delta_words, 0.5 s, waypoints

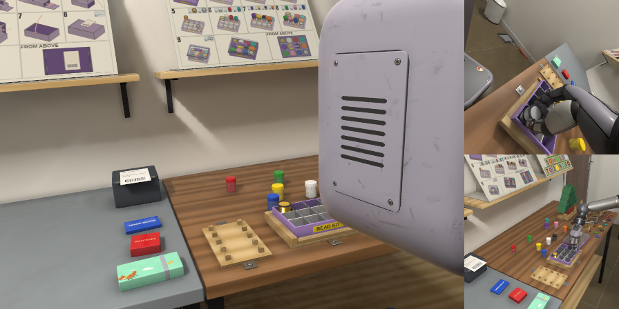R 217 300 702, 0 100 0, -96 0 -30, 24, tips 14 19 105, 21 56 106, 5 56 105, -8 37 47. Base. Camera 367, -2 26 97, 100 7 0

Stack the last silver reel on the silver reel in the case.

R left 2 down 14 away 3 tipnear 1 tipleft 1 close 14t500509498i499493498m500498499r500499501 B500500500
